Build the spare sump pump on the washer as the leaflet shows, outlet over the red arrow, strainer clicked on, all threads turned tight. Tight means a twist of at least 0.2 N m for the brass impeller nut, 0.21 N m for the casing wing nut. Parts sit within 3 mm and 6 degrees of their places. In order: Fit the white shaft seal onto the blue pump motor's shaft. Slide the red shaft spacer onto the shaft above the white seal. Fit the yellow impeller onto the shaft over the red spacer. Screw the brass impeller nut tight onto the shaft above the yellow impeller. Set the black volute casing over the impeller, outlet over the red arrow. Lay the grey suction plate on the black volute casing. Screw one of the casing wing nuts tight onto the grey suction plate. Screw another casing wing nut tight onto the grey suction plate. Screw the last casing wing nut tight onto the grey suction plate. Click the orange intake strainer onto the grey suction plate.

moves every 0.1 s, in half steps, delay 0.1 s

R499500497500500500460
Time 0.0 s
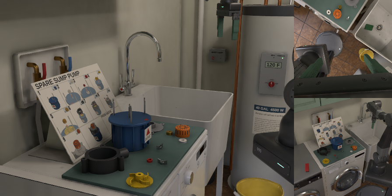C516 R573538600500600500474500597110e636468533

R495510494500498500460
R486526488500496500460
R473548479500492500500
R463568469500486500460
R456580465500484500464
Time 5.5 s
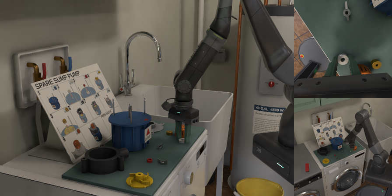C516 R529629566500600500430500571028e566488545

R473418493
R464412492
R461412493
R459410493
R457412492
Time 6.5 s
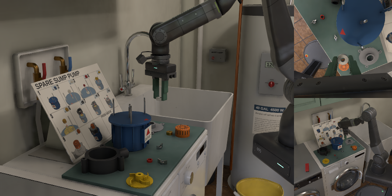C516 R506587562500600500430500571028e581478541

R408492485
R419502487
R435506489
R463512494
R485518497
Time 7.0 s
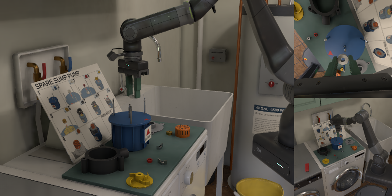C516 R482585558501600500430500571028e565488540

R498512499
hold
hold
hold
R503508499
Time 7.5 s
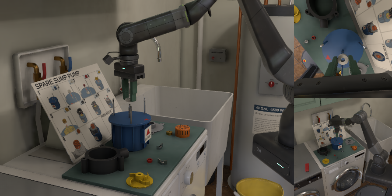C516 R480588558500600500430500571028e562490540

R504518498
R504526498
R501528498
R503532499
R503534499
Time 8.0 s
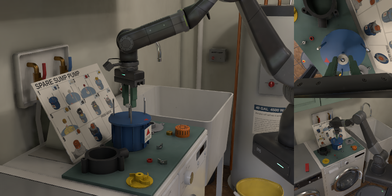C516 R480594558500600500430500571028e560491540

R503536499
R503534499
R503526499
R503516499
hold
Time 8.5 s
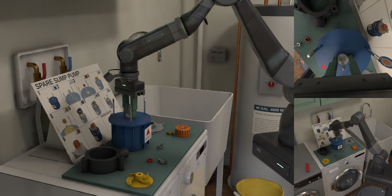C516 R481603558500600500430500571028e557494540

R501500498
hold
hold
R503500499500498500514
hold
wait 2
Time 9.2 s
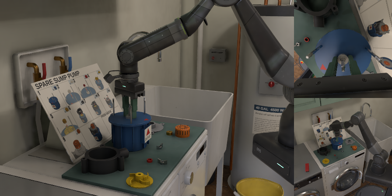C516 R480604558500600500429500571028e556494540

hold
hold
R503494499
R503474499
R501450498500502500500
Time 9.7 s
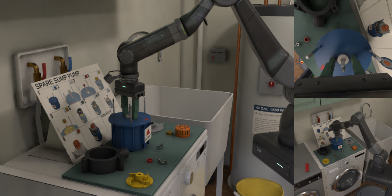C516 R481604558500600500429500571042e557494540

R502422497500504500500
R506406492500512500492
R517426473500548500500
R527460451500584500500
R532492437500602500500
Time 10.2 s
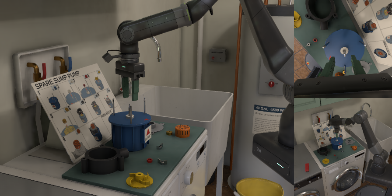C516 R482585555500600500442500582036e565488539

R535514432500602500500
R537544433500578500500
R534568436500548500500
R530584443500522500500
R528590449
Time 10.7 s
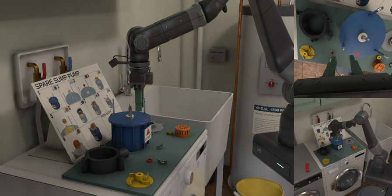C516 R491593538500600501515499599034e569485531

R529592452
R526588452499500502500
R522570462
R515548474
R509524487
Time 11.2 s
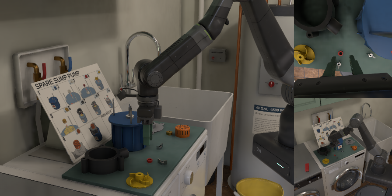C516 R497616525500600501518499598034e562491523

hold
R503498499
hold
R502500501
R502512501
R502526501
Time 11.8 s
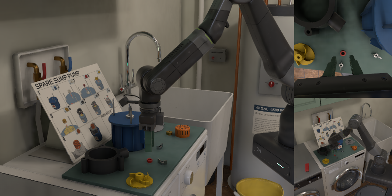C516 R498620523500600500518500598034e561493522

R503536499
R503540499
R503534499
R502524501
R502512501
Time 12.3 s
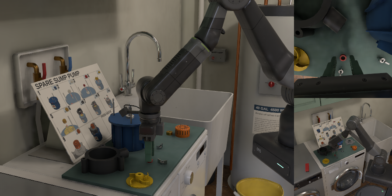C516 R498629523500600500518500598034e556497521

hold
hold
R503500499500500500465
hold
hold
hold
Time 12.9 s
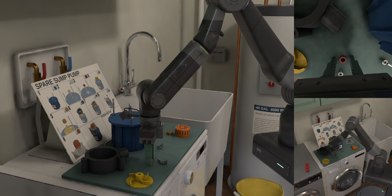C516 R498631523500600500518500598034e555498521

hold
hold
hold
hold
R501478503
R498454506
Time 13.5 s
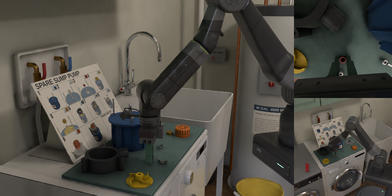C516 R498631523500600501518499598017e555498520

R495428514
R491412523
R487404530
R484404533
R484404533
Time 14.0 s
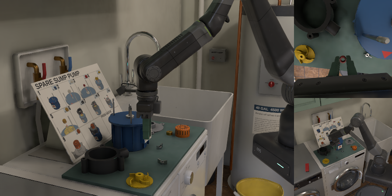C516 R495609529500600500518500598017e564489526

R484406533
R479414544
R473426557
R465450571
R460474582
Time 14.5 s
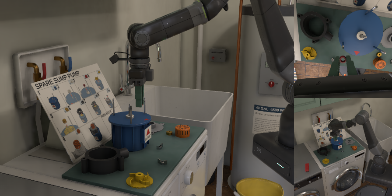C516 R489586541500600500518500598017e571484532

R462494579
R470504564
R483512539
R493518517
R499512504
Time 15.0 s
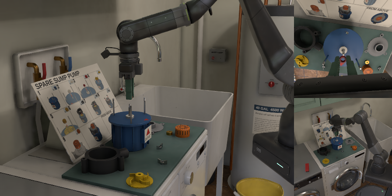C516 R481587558500600500518500598017e563489540

R503504499
hold
hold
R503510499
R504520498
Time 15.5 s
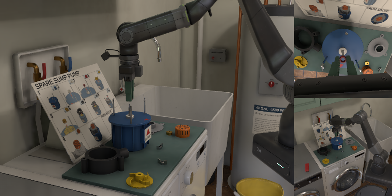C516 R480588558500600500518500598017e563489540

R504530498
R504534498
R503540499
R501538498
R503532499
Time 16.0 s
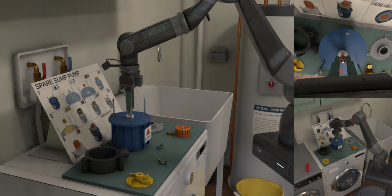C516 R481598558500600500518500598017e560492540

R503520499
R503508499
R503502499
hold
hold
R503498499500500500515
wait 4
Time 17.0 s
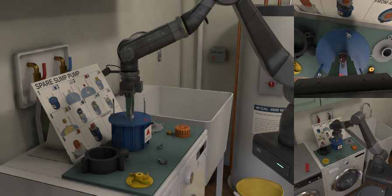C516 R481602558500600500518500598017e558494540

hold
hold
hold
R501494498
R501474498
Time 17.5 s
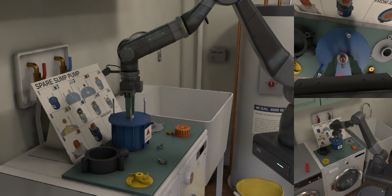C516 R481602558500600500518500598032e558494540

R502450497500500500508
R506424492
R505412479
R510436444
R515472408
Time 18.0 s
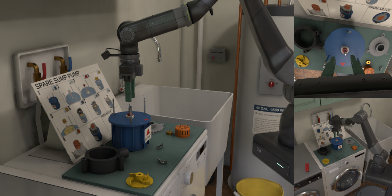C516 R481585554500600500518500598040e564489539

R516496392
R516508392
R517524395
R516538399
R516550407
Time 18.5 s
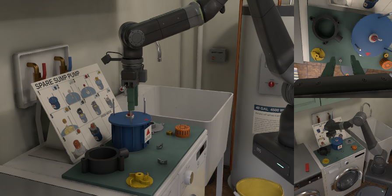C516 R485587526500600501518499598040e568486528

R516560411
R515568415
R514570417
R513568419
R512564423
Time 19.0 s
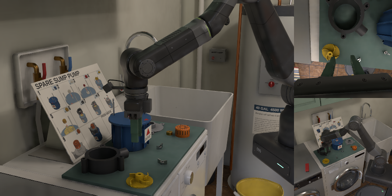C516 R489605502500600501518499598040e564492515

R512552438
R508538457
R505518479
R502504494
hold
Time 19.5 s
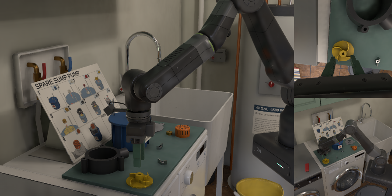C516 R490616489500600501518499598040e560498506

hold
hold
hold
R501498503
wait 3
R503514502
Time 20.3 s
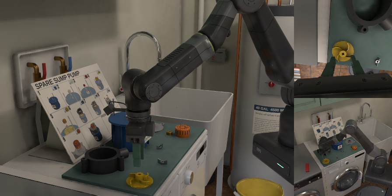C516 R490616490500600500518500598040e560498506

R503530502
R503540499
R503540499
R503534502
R503526502
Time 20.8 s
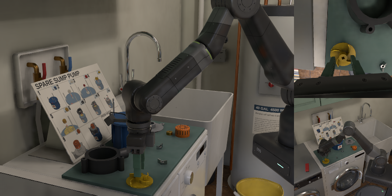C516 R491625490500600501518499598040e557502504

R502512501
hold
R502498501
R502500501500500500460
hold
R502498501
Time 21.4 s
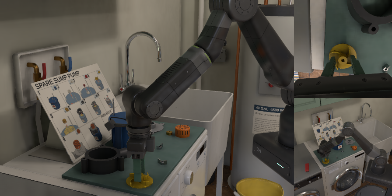C516 R491627490500600501518499598040e555504503

hold
hold
hold
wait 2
R502478504
R500454510499502502500
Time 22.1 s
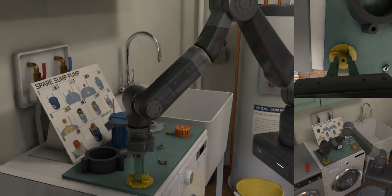C516 R491627490500600501518499598022e555504503

R498432528499506502500
R496418544500510500500
R492412553501514498500
R492412558501514498500
R493414559500514500500
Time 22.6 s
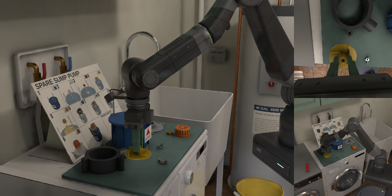C516 R489607500500600500526500597022e562494511

R493414559500514500500
R493418563500516500500
R491426569500516500500
R490440581500516500500
R488456591500516500500
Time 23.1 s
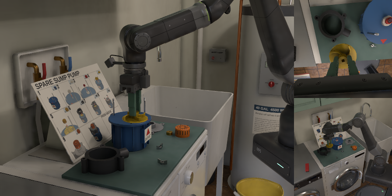C516 R486585517500600500540500592022e569486522

R486476597500514500500
R486488600503514499500
R487496603503514499500
R486498600500514500500
R489502590500514500500
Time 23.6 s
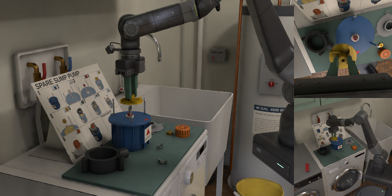C516 R482581544500600500552500586022e568486533

R491504572502510501500
R496512544502506501500
R501518520
R501514506
hold
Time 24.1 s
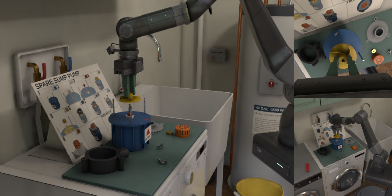C516 R480584558500600500558500582022e564488540

hold
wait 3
R505498496
hold
hold
hold
